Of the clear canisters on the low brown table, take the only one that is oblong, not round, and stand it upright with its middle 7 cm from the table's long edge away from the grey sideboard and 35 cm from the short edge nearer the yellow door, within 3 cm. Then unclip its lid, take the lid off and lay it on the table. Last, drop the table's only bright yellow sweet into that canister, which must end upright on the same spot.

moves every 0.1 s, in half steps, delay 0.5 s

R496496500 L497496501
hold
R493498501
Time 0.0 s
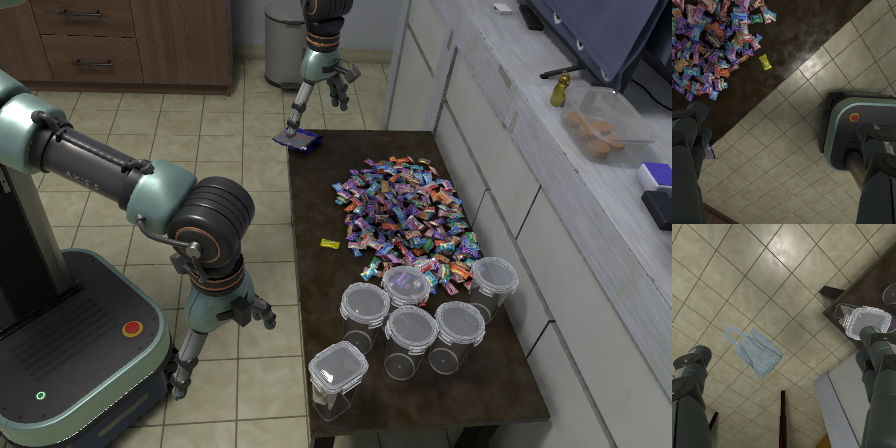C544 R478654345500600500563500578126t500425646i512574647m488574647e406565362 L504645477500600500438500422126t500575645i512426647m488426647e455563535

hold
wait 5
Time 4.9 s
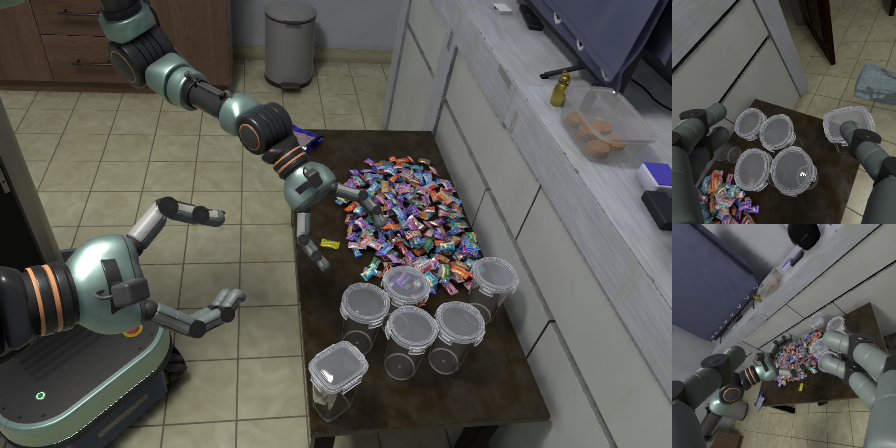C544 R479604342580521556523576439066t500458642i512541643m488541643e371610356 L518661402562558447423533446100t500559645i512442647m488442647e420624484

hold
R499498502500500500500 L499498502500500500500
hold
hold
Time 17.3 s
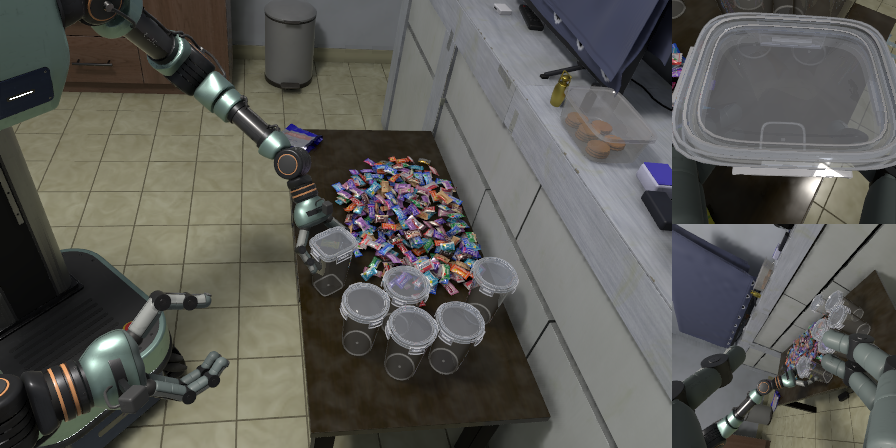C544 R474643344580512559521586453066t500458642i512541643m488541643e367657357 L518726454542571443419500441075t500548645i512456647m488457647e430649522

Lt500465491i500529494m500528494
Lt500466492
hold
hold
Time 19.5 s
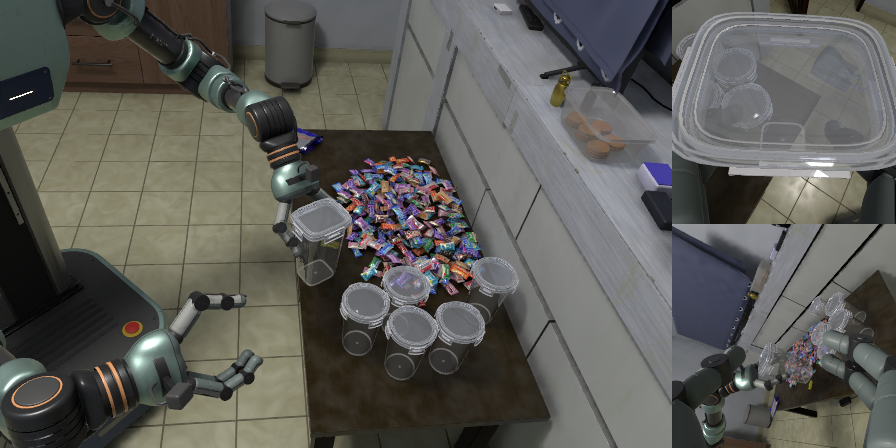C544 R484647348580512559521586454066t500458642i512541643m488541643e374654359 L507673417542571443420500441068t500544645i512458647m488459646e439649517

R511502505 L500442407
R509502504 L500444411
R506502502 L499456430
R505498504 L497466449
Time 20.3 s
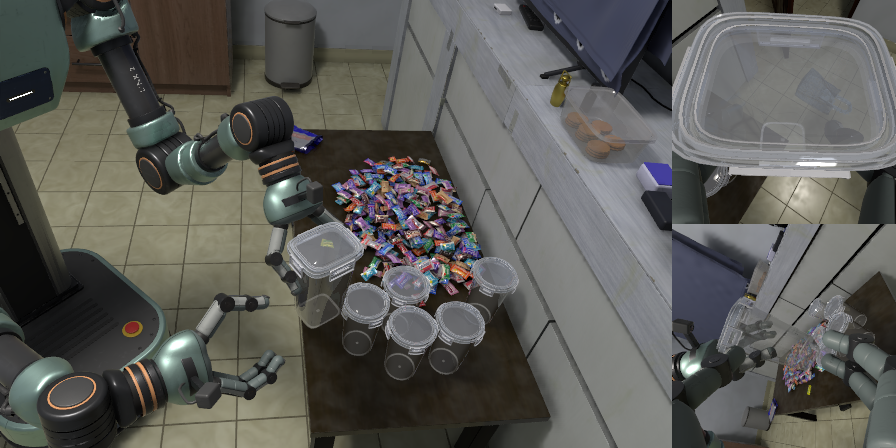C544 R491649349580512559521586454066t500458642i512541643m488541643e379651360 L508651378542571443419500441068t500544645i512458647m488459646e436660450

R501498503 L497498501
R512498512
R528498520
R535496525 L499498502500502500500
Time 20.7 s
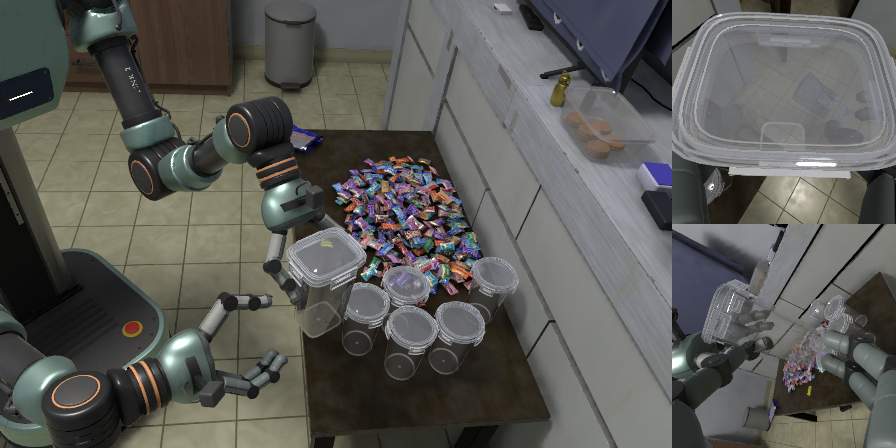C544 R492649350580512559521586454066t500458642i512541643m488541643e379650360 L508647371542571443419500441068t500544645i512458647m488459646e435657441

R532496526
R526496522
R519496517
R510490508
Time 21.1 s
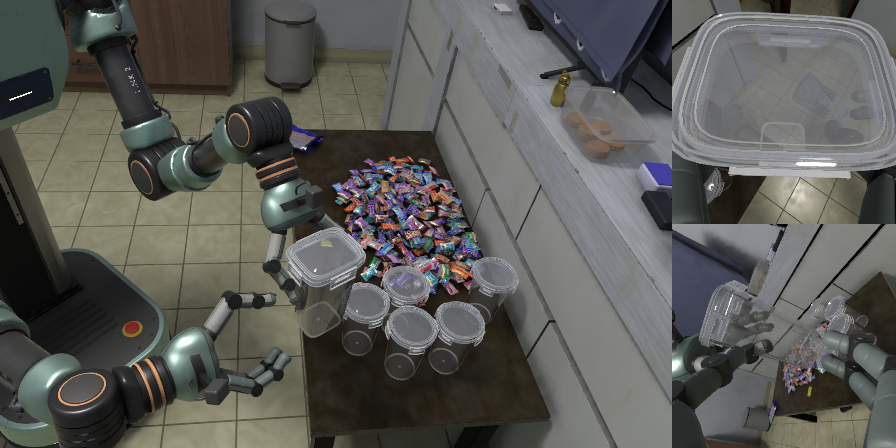C544 R494649351580512559521586454066t500458642i512541643m488541643e380650360 L508647371542571443419500441068t500544645i512458647m488459646e435657441

R503486503
R501480503
R499478502
R499478502
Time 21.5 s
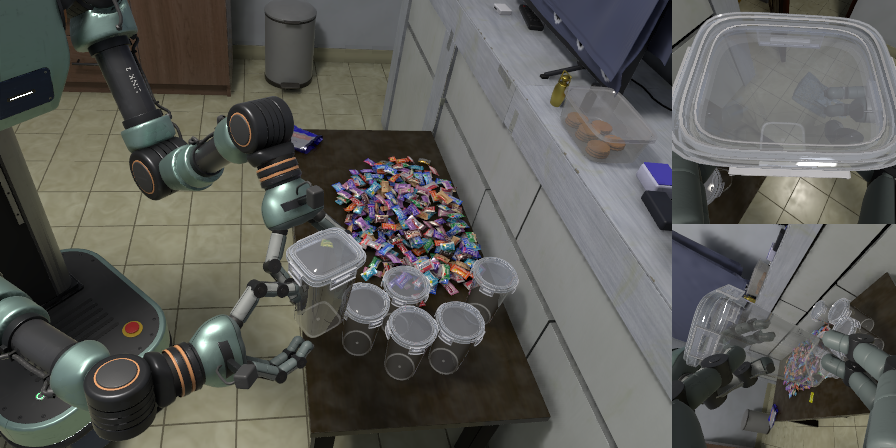C544 R501649356580512559521586454066t500458642i512541643m488541643e385646362 L508647371541571443419500441068t500544645i512458647m488459646e436657441

R497480501
R496480500t500496500
R493480497
R491482496t500492501
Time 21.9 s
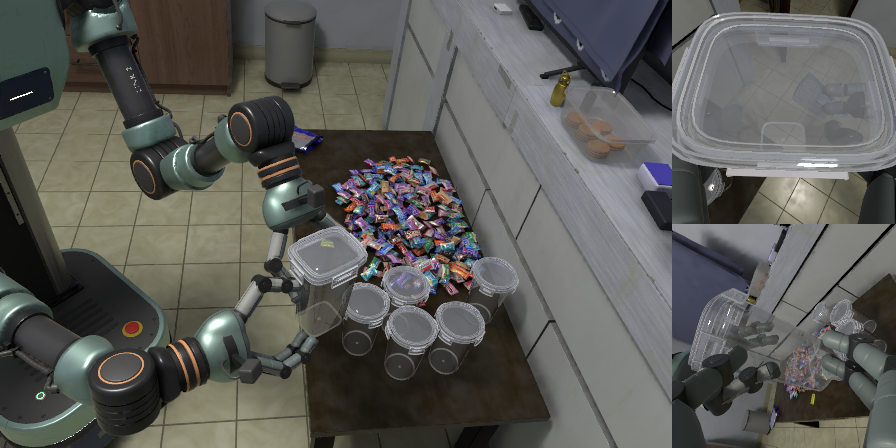C544 R502647356580512559521586454064t500459641i512541643m488541643e386645362 L508646371541571443419500441068t500543645i512458646m488459646e436657442

R490484494t500490501
R489486491t500489501
R487486490t500488501
R487486490t500487501
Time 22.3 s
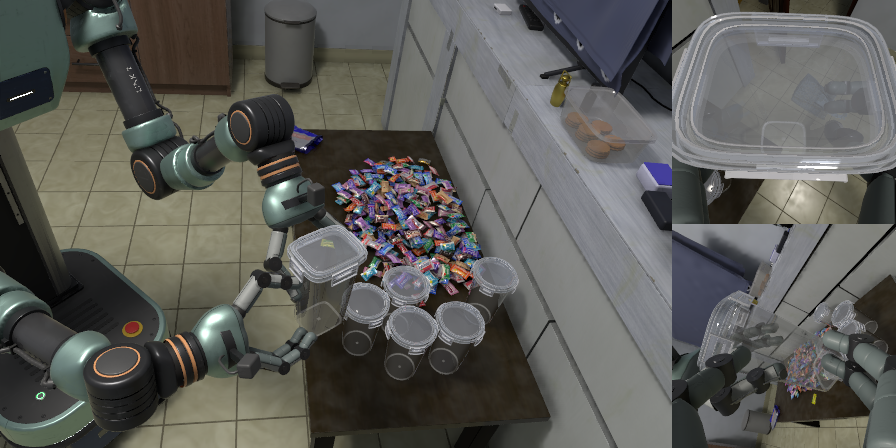C544 R501644356580512559521586454060t500463641i512541643m488541643e386645362 L508646371541570442419499441068t500543645i512458646m488459646e436656442

R485484489t500486500 Lt500464492i500526495m500525495
R487486490t500486500
R490492494t500488500
R489496495t500492500
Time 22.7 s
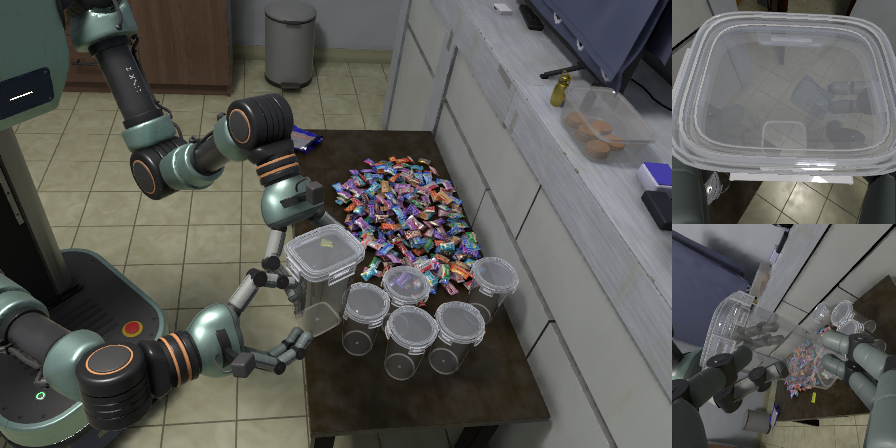C544 R500643355580513559520586453060t500464641i512541643m488541643e385645362 L508645371541570441419499442068t500545645i512459646m488461646e436656441

R489498495
R487500495t500496500
R484500491t500499500
R476504486t500501500
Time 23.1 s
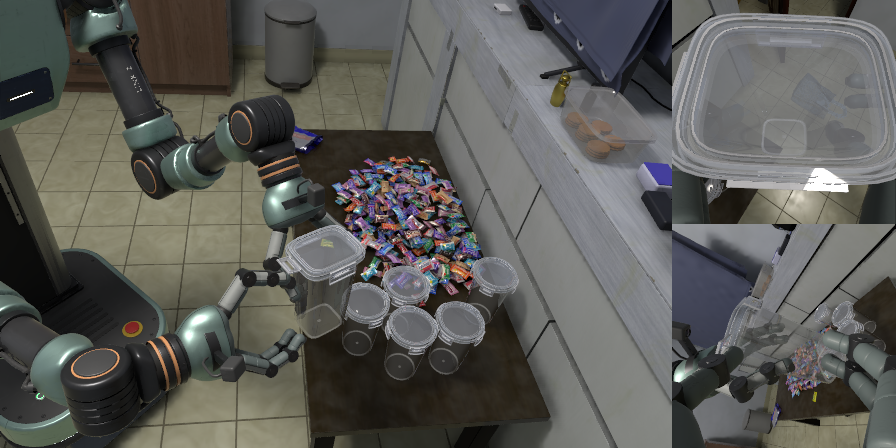C544 R497641353580512559521586454068t500455641i512541643m488541643e384646361 L508646371541570442419499441068t500544645i512459646m488460647e436657442

R466510477t500506500
R457514469t500506500
R452514465t500505500
R457512469
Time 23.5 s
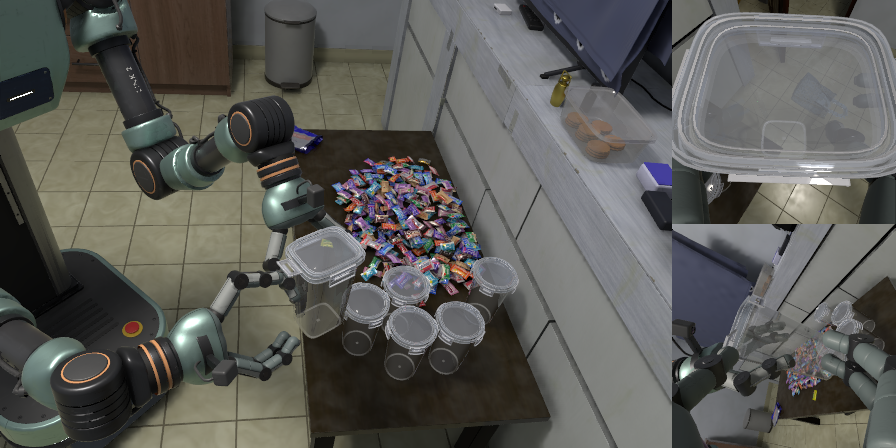C544 R495641352580512559521586454072t500451641i512541643m488541643e383647360 L508647371541571442419499442068t500544645i512459646m488460647e436657442

R466508477
R483504489
R494500498
hold
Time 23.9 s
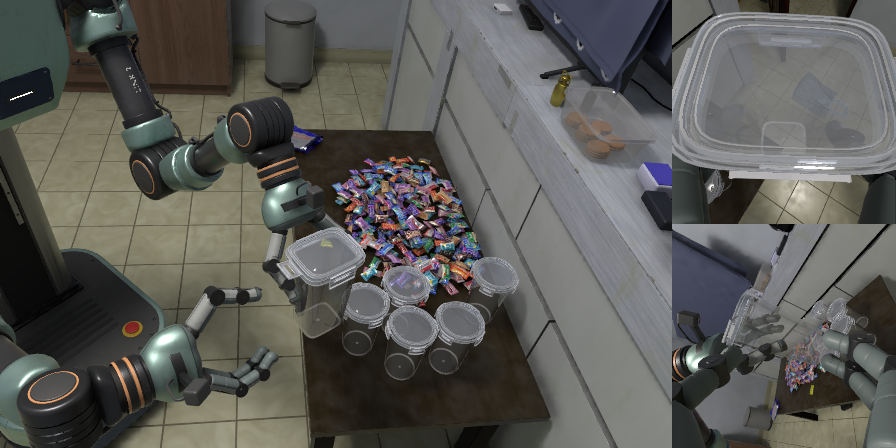C544 R488644346580512559521586454067t500456641i512541643m488541643e378650358 L508647371541571443419500441068t500544645i512459646m488460647e436657442

hold
L497510523500492500500
L495526548500482500500
L492538570500476500500
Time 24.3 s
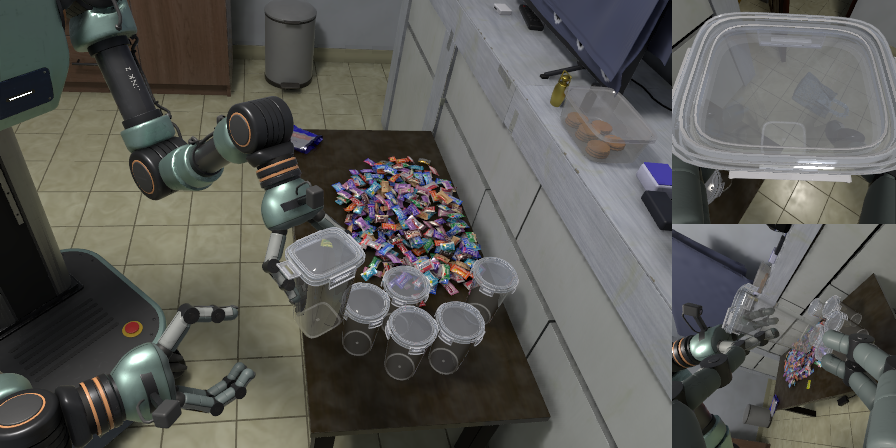C544 R482646342580512559521586454066t500457641i512541643m488541643e373653355 L508647371541571443419500441068t500544645i512459646m488460647e436657442

L492546581498472499500
L494552588500468500500
L495554591501466498500
L492552592501468498500
L491554594500466500500
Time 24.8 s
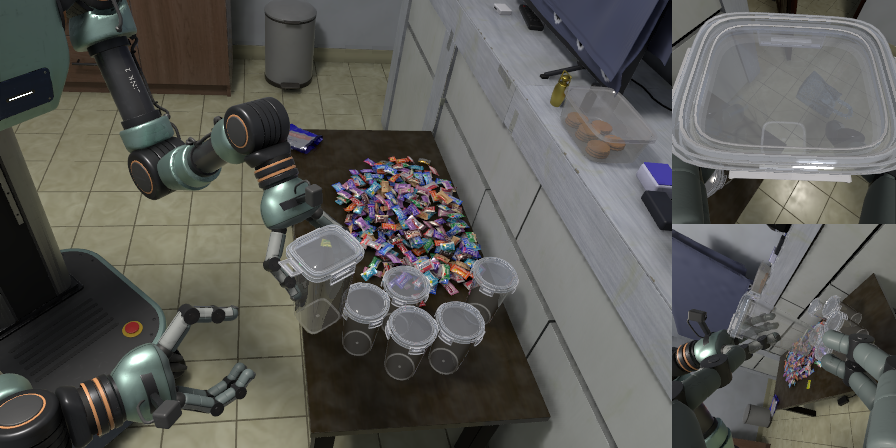C544 R482646342580512559521586454066t500457641i512541643m488541643e373653355 L508650376545571446423500436068t500544645i512459646m488460647e433659445

L494554593500466500500
L495556591500466500500
L498560588500466500500
L502564583500464500500
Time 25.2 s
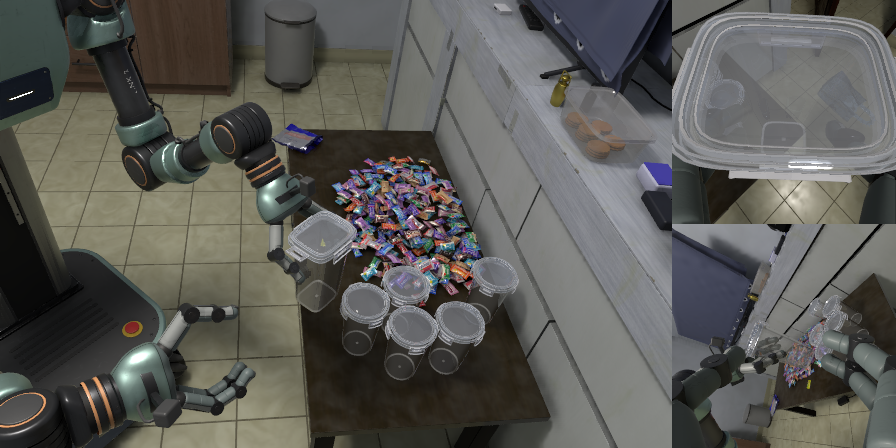C544 R482646342580512559521586454066t500457641i512541643m488541643e373653355 L507661395556570457439500421068t500544645i512459646m488460647e425667460

L505568576502462501500
R498498499 L508570570502462501500
L511572563500462500500
L515572554501462498500
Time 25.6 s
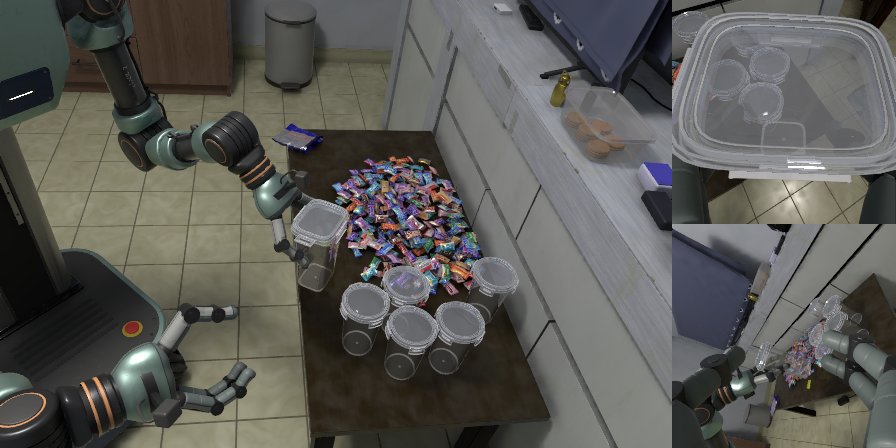C544 R482646342580512559521586454066t500457641i512541643m488541643e373653355 L506673415565570472461500408068t500544645i512459646m488460647e417669480

L518574546501462498500
L519576543500462500500
L520576541500462500500
L519576538500462500500
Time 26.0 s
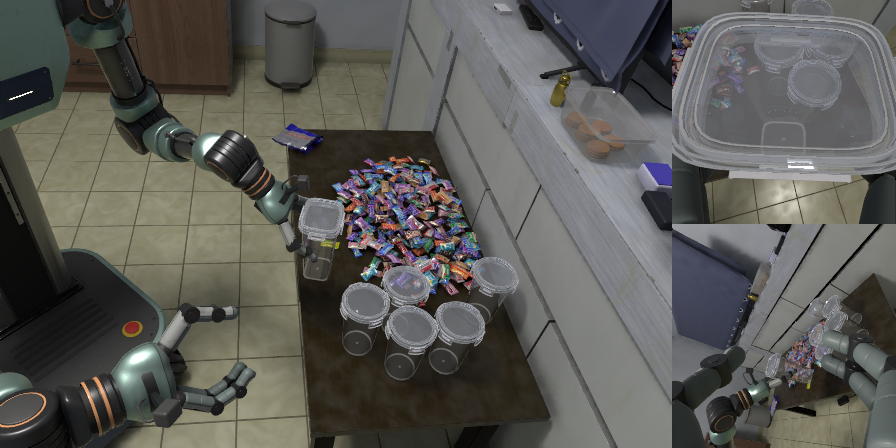C544 R482646342580512559521586454066t500457641i512541643m488541643e373653355 L508688433570571491487500401068t500544645i512459646m488460647e412669491

L517568531500470500500
L512562524500478500500
L505550515500488500500
L500534504
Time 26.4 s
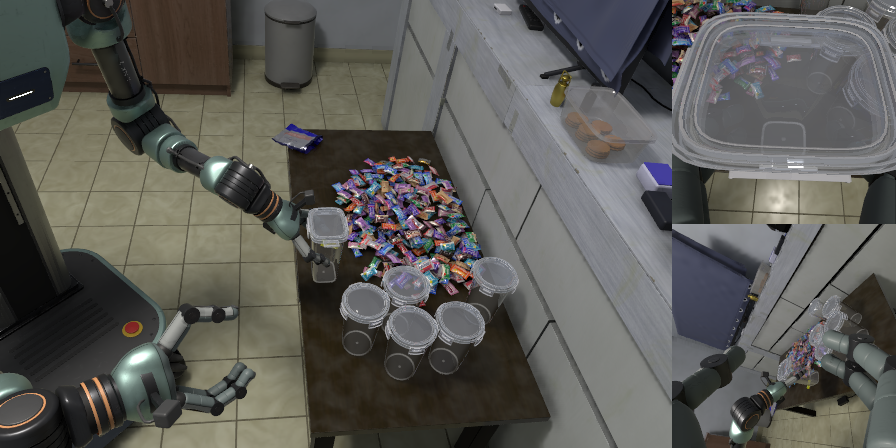C544 R482646342580512559521586454066t500457641i512541643m488541643e373653355 L512705444570571511516500401068t500544645i512459646m488460647e411669490

L498516499
L498502499500500500500
hold
hold
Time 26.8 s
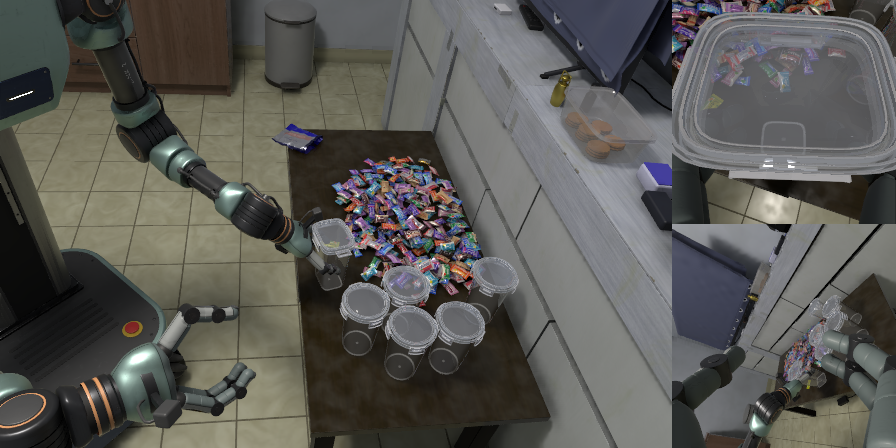C544 R482646342580512559521586454066t500457641i512541643m488541643e373653355 L516721451566571527538500407068t500544645i512459646m488460647e415669484

L500500500t500473496i500521497m500521496
Lt500491500i500507500m500507500
Lt500501500i500499500m500499500
Lt500502500i500498500m500498500
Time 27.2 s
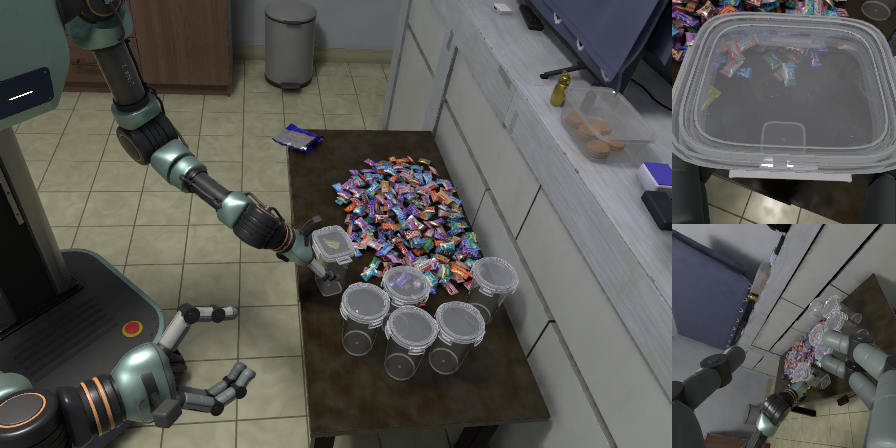C544 R482646342580512559521586454066t500457641i512541643m488541643e373653355 L516726452565571528540500408068t500544645i512459646m488460647e416669483

Lt500502500i500497500m500497500
Lt500503500i500497500m500497500
Lt500510500i500488500m500487500
Lt500518500i500481500m500480500
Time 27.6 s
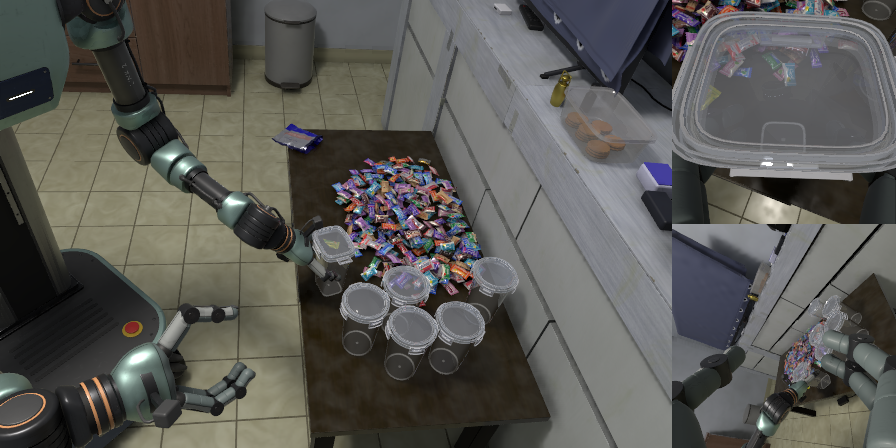C544 R482646342580512559521586454066t500457641i512541643m488541643e373653355 L516726452565571528540500408069t500545645i512458647m488459647e416669482

Lt500514501
Lt500508500
hold
hold
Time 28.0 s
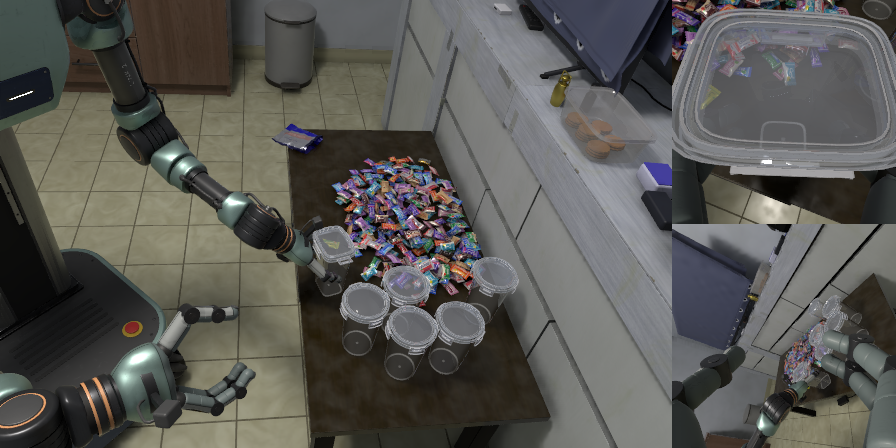C544 R482646342580512559521586454066t500457641i512541643m488541643e373653355 L516726452565571528540500408076t500549645i512455647m488456647e416669482

hold
hold
hold
hold
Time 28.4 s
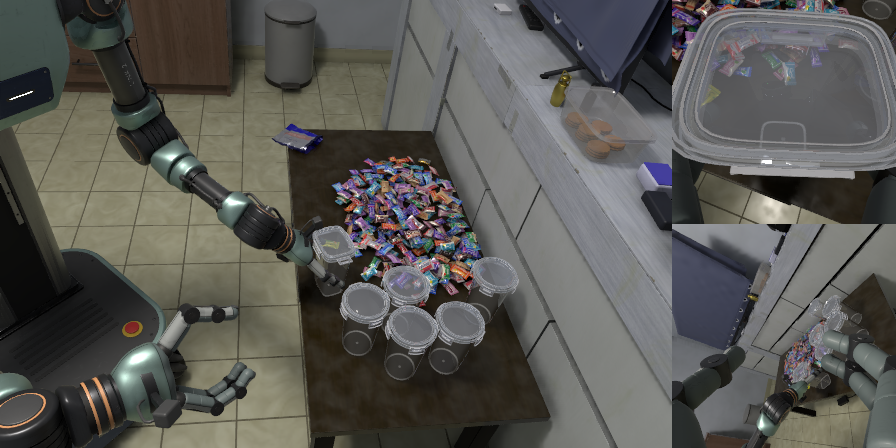C544 R482646342580512559521586454066t500457641i512541643m488541643e373653355 L516726452565571528540500408111t500565645i512437647m488437647e416669483

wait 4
L497496501500502500500
L496498500500508500500
L493498501500518500500
L488500502500528500500
L488500502500534500500
L488500504500538500500
